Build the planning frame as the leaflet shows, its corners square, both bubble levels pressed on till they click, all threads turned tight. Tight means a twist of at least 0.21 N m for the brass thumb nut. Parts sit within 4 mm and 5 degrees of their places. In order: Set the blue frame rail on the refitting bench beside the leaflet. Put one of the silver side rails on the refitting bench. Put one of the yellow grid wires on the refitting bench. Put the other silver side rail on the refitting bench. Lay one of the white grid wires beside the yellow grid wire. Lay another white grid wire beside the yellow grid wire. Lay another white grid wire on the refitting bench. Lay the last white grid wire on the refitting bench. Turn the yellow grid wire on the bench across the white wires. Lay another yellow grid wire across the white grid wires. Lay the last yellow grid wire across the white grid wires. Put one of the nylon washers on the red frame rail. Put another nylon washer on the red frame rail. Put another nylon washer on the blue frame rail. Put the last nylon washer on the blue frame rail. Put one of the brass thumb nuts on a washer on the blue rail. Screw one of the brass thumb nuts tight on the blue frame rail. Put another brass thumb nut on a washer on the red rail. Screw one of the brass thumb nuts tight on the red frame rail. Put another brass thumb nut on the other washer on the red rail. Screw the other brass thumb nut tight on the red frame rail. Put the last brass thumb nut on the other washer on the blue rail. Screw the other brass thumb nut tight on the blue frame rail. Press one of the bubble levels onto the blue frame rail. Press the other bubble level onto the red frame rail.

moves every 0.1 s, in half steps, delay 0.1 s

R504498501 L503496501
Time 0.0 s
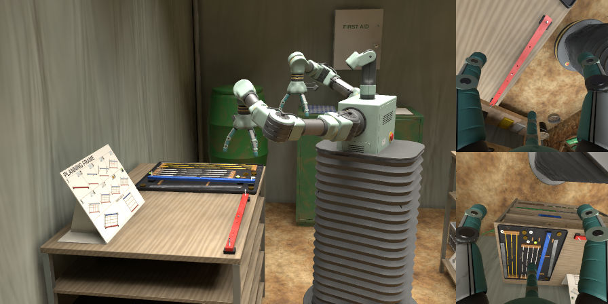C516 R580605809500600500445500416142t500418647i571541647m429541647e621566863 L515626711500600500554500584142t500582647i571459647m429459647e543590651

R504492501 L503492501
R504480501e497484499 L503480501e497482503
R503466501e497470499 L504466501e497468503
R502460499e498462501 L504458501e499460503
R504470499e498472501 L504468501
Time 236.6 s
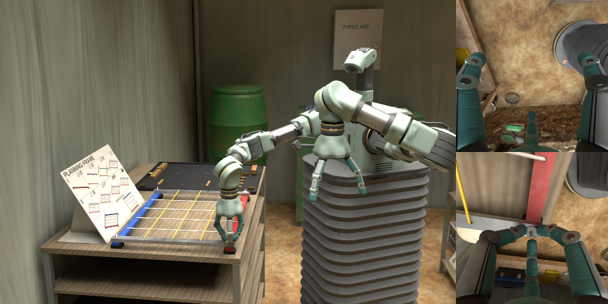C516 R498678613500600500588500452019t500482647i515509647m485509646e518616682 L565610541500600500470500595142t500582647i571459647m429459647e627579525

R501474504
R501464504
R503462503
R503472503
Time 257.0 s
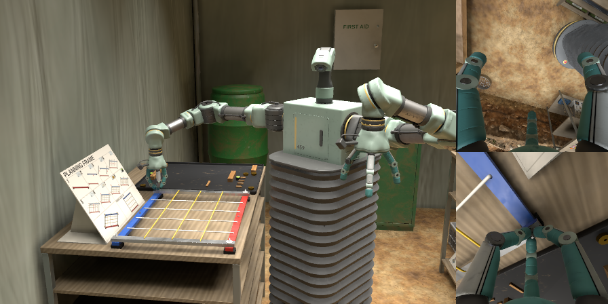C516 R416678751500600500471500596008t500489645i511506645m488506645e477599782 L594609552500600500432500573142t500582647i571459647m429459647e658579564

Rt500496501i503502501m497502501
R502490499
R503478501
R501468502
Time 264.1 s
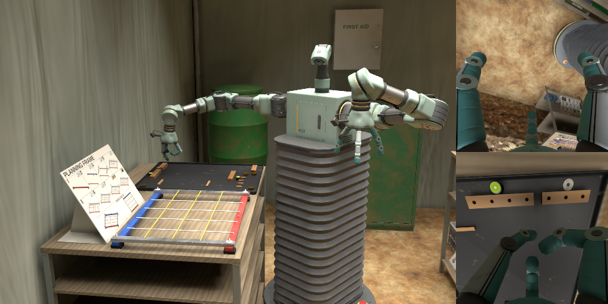C516 R416670844488599507573504568010t500500647i517510609m484510609e490598858 L606609626500600500432500573142t500582647i571459647m429459647e670579638

R449502577483638531500
R453506574481632531500
R458514566482616529500
R465524555485596526500
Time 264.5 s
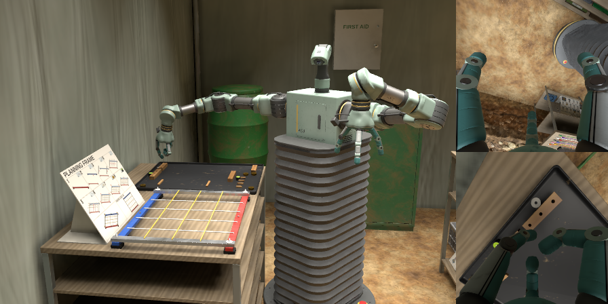C516 R407671857479597512598521498010t500500647i517510609m484510609e488599855 L606609626500600500432500573142t500582647i571459647m429459647e670579638

R477532539490568520500
R485534526494542513500
R495526512496522508500
R500512506
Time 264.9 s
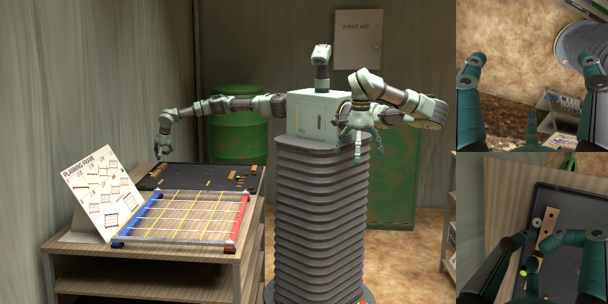C516 R402676864474595516584531454010t500500647i517510609m484510609e486602852 L606609626500600500432500573142t500582647i571459647m429459647e670579638

hold
hold
hold
R502504499
R502514499
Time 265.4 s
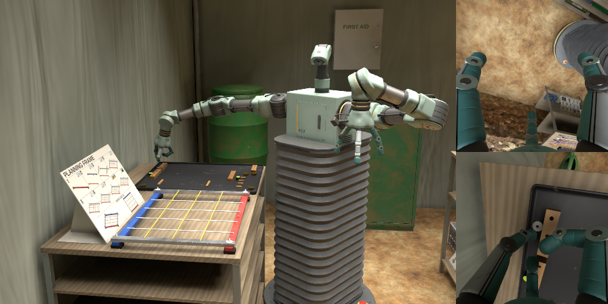C516 R402678865473595516581531451010t500500647i517510609m484510609e486603851 L606609626500600500432500573142t500582647i571459647m429459647e670579638

R503524497
R504528499
R504528499e488510483
R504526501
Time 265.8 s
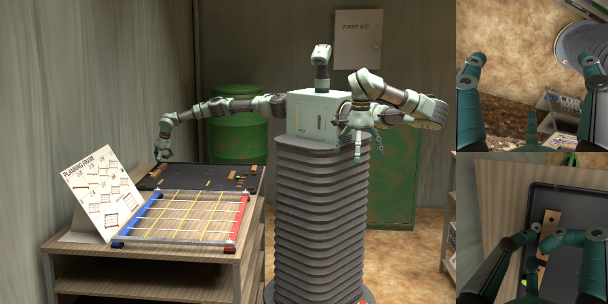C516 R401681865473595516581531451010t500500647i517510609m484510609e485605850 L606609626500600500432500573142t500582647i571459647m429459647e670579638

R504520499
R502514499
R503508503
R502502506
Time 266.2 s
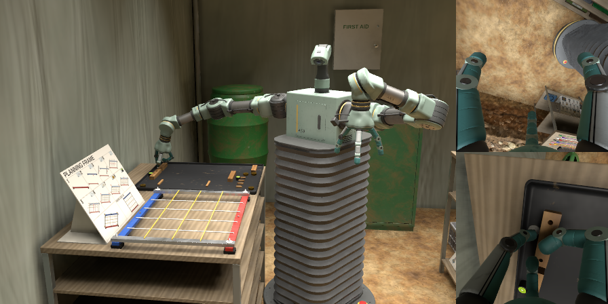C516 R402685865473595517581532451010t500500647i517510609m484510609e484606848 L606609626500600500432500573142t500582647i571459647m429459647e670579638

R501500510t500499500
R501500515
R501500516
R501500516t500498501
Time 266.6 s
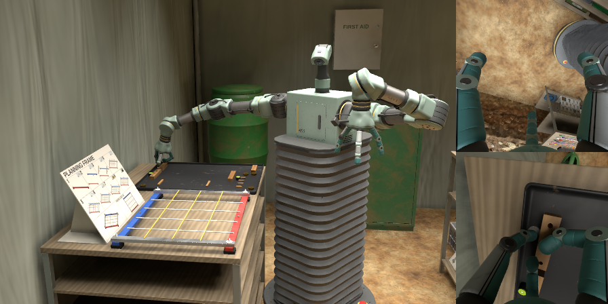C516 R401686866473595517581532451010t500501646i517510609m484510609e483607847 L606609626500600500432500573142t500582647i571459647m429459647e670579638

R504500518
R506500517
R506500519t500498502
R506500519
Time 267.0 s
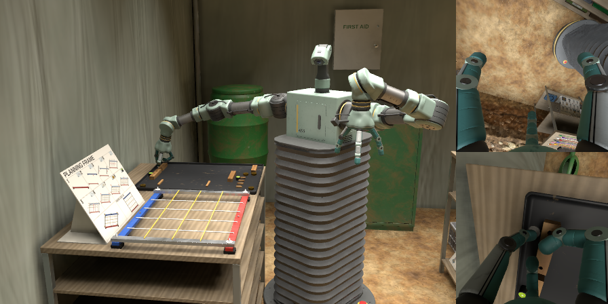C516 R401686869473595516581532451010t500500646i517510609m484510609e483608846 L606609626500600500432500573142t500582647i571459647m429459647e669579638

R506500519
R506500519
R506500519
R506502519
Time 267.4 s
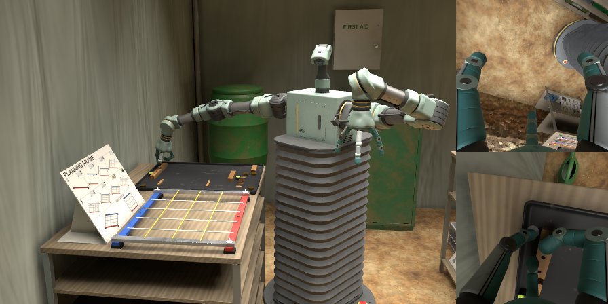C516 R402685872473595516581532451010t500500647i517510609m484510609e483608847 L606609626500600500432500573142t500582647i571459647m429459647e669579638

R506502519
R506502519
R508502518
R507502517
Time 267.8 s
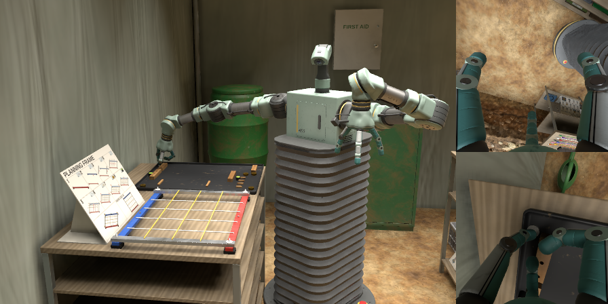C516 R403685875473595517581532451010t500500647i517510609m484510609e483609846 L606609626500600500432500573142t500582647i571459647m429459647e669579638

R511502515t500499500
R513502515t500499500
R516500512t500499500
R518500509t500500501
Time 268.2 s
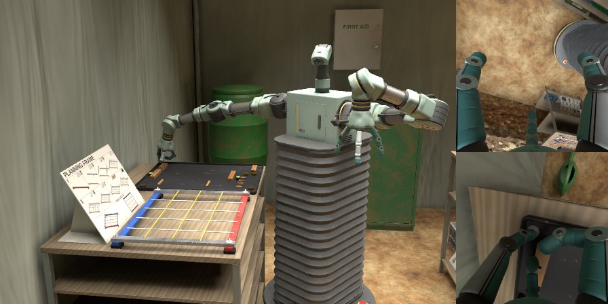C516 R404685877473595517581532451010t500499647i517510609m484510609e484609847 L606609626500600500432500573142t500582647i571459647m429459647e669579638

R519500506t500501500
R520500504
R521502500
R522500497
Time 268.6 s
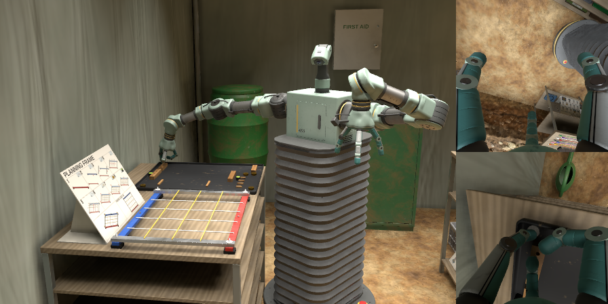C516 R406685878473595517581532451009t500500647i517510609m484510609e486607852 L606609626500600500432500573142t500582647i571459647m429459647e669579638

R522500495
R522500495
R522500495
R522500495
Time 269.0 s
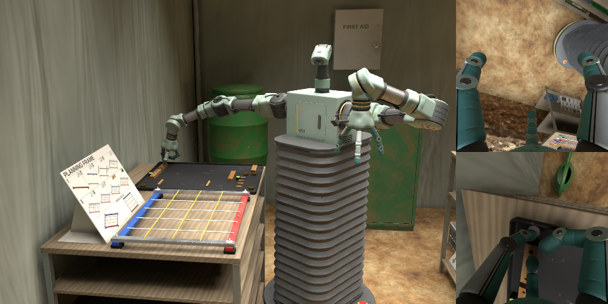C516 R409685878473595517581532451010t500500647i517510609m484510609e490604856 L606609626500600500432500573142t500582647i571459647m429459647e669579638

R522500495t500499500
R522500497
R522500497
R520500498
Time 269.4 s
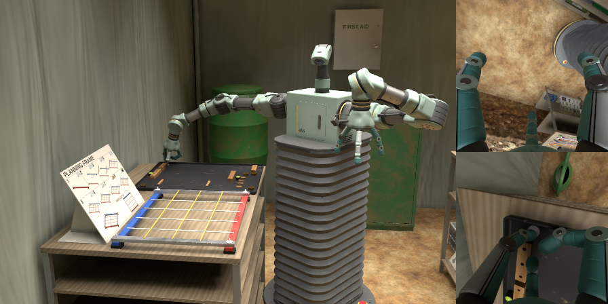C516 R412685877473595517581532451010t500500646i517510609m484510609e492602860 L606609626500600500432500573142t500582647i571459647m429459647e669579638

R520500496t500500501
R519500494
R518500492
R520500489t500501500
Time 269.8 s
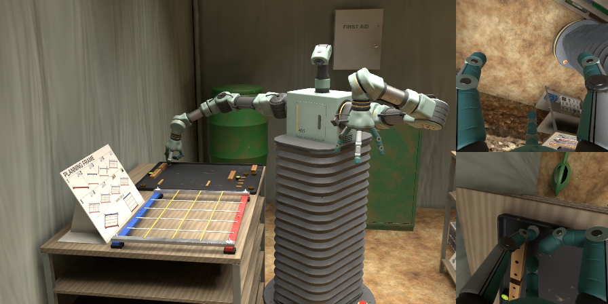C516 R415685877473595517581532451010t500499647i517510609m484510609e495600863 L606609626500600500432500573142t500582647i571459647m429459647e669579638

R518502490
R518502490
R518502490
R519502488
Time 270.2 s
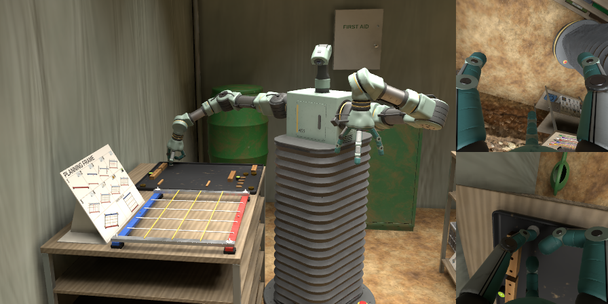C516 R417685875473595517581532451010t500500647i517510609m484510609e497599865 L606609626500600500432500573142t500582647i571459647m429459647e669579638

R520502489
R518502490
R518502492
R519502494
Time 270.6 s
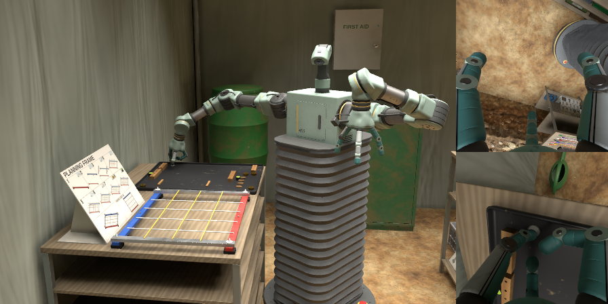C516 R420685873473595517581532451010t500500647i517510609m484510609e498597867 L606609626500600500432500573142t500582647i571459647m429459647e669579638

R520502496t500500499
R520502498
R520500498
R522500495
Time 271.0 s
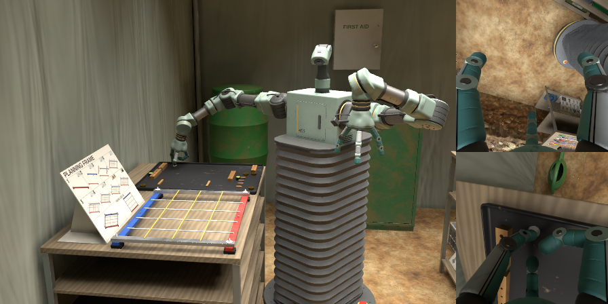C516 R423686872473595517581532451010t500501646i517510609m484510609e501596869 L606609626500600500432500573142t500582647i571459647m429459647e669579638

R519500494t500499501
R518500492
R516500491
R516500491
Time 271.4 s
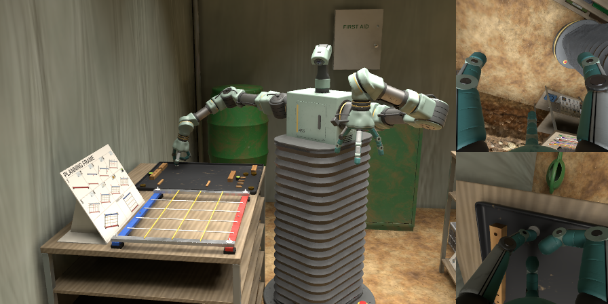C516 R425686872473595517581532451009t500500646i517510609m484510609e502595870 L606609626500600500432500573142t500582647i571459647m429459647e669579638

R514500491
R512498492
R509488495
R505476496
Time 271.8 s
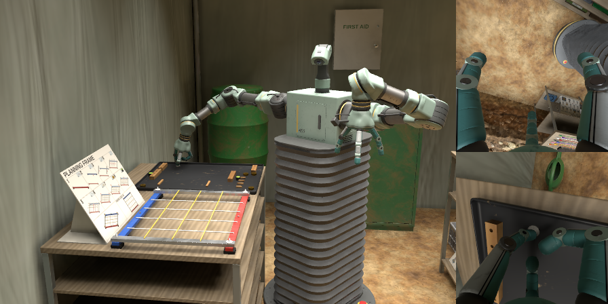C516 R427685870473595517581532451010t500500647i517510609m484510609e503594871 L606609626500600500432500573142t500582647i571459647m429459647e669579638

R502462499
R503454501
R503452501
R503456501
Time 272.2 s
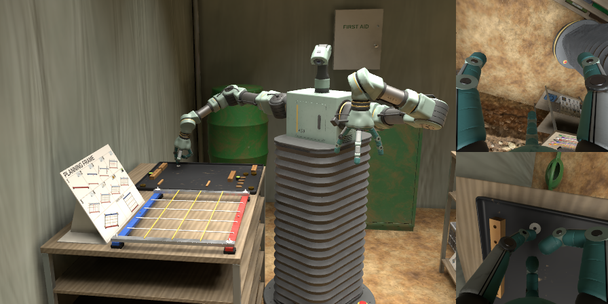C516 R428681870473595517581532451010t500499647i517510609m484510609e505592872 L606609626500600500432500573142t500582647i571459647m429459647e669579638

R502470499
R502482499
hold
hold
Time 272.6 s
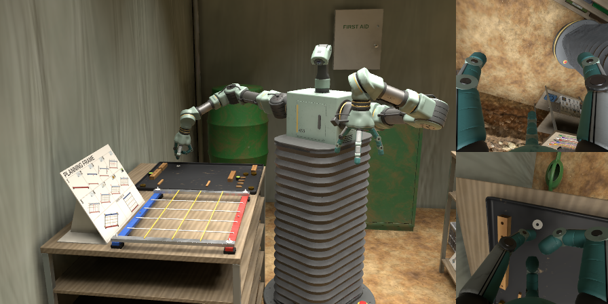C516 R428676870473595517581532451010t500499647i517510609m484510609e506591873 L606609626500600500432500573142t500582647i571459647m429459647e669579638

hold
hold
Rt500489504i503502511m497501511
Rt500462509i517510531m482510531
Rt500439505i540523537m460523537
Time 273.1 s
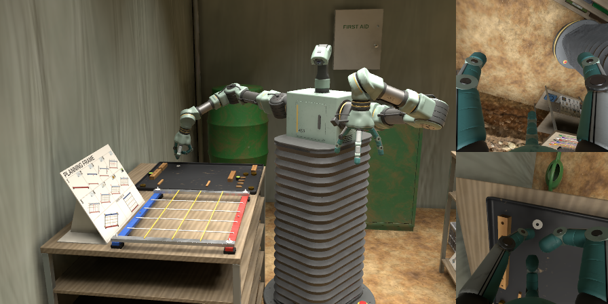C516 R428676870473595517581532451026t500485652i521512623m479512623e506591873 L606609626500600500432500573142t500582647i571459647m429459647e669579638

Rt500436496i548527524m452527524
Rt500456491i533519508m467519508
Rt500478493i518511499m482511499
Ri507504498
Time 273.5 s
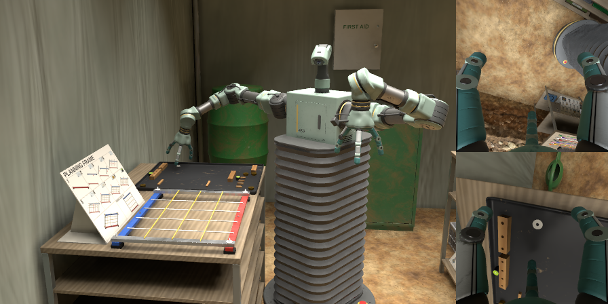C516 R428676870473595517581532451141t500420648i568539648m432539648e506591873 L606609626500600500432500573142t500582647i571459647m429459647e669579638

hold
R501496502499500498500t500505499i497499499m503498499
R499490503493498485500t500513500i490494500m510494500
R497486505485496473500t500513500i490494500m509494500
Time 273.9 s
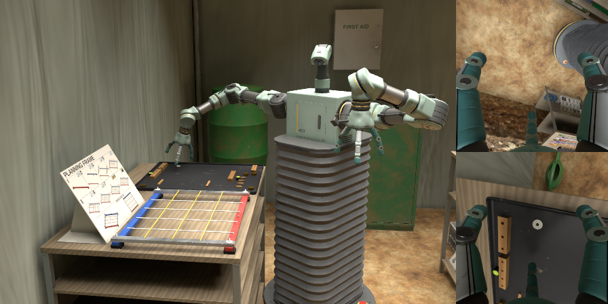C516 R428676870474595516581531451141t500422647i568539647m432539647e506591873 L606609626500600500432500573142t500582647i571459647m429459647e669579638

R496488506479494463500t500509500i490494500m509494500
R495498504477492461500t500506500i491495500m509495500
R496508501479494467500t500504500i490494500m509495500
R498516501484494478500t500505500i490494500m509495500
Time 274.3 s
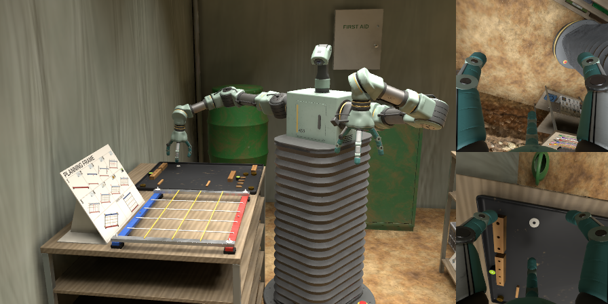C516 R427675871492600505587509451112t500435647i555532647m445532647e500594868 L606609626500600500432500573142t500582647i571459647m429459647e669579638

R502512499492498488500t500506500i490494500m509495500
R503506501t500507500i490494500m509495500
R504500501499500498500t500508500i490494500m509494500
Rt500508500i490494500m510494500
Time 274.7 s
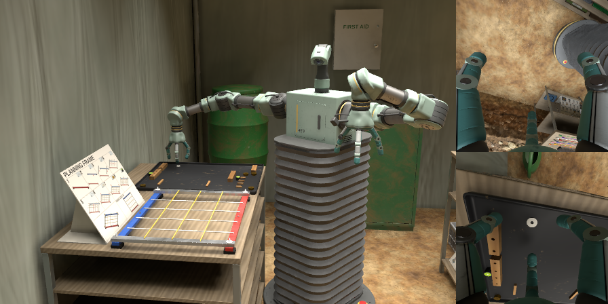C516 R427677870500600500588500452089t500443647i542524647m455526647e495599863 L606609626500600500432500573142t500582647i571459647m429459647e669579638

Rt500508500i489494500m510494500
Rt500508500i489494500m511494500
Rt500511500i489494500m511494500
R502496499t500512500i489494500m511494500
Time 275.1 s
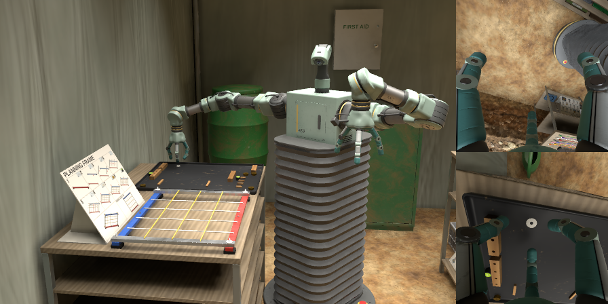C516 R427677871500600500588500452063t500453647i530517647m468519647e494599863 L606609626500600500432500573142t500582647i571459647m429459647e669579638

Rt500512500i495497500m512493500
Rt500513499i495497499m506497499
Rt500513499i496498499m505497499
Rt500502499i497498499m503498499
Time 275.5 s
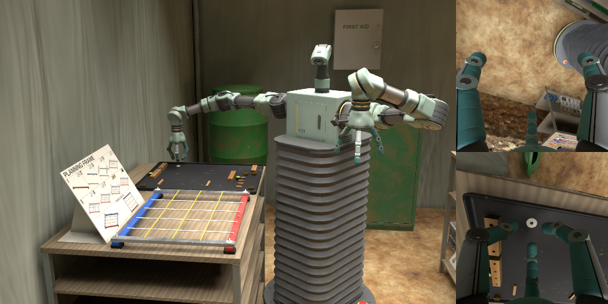C516 R427677871500600500588500452037t500469647i522513647m479512647e494599863 L606609626500600500432500573142t500582647i571459647m429459647e669579638

Rt500502499i493496498m508495498
Rt500504500i499499500m501500500
Rt500503501
Rt500503501i502501501
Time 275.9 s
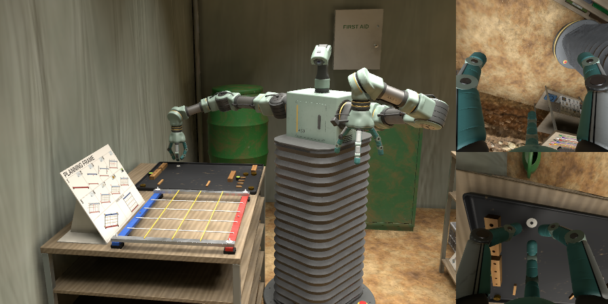C516 R427677871500600500588500452027t500475646i517510646m483510646e494599863 L606609626500600500432500573142t500582647i571459647m429459647e669579638

Rt500501500i499500500m501499500
Rt500504498i494497498m505496498
Rt500502500i499499500m501499500
Ri502501501m498501501
hold
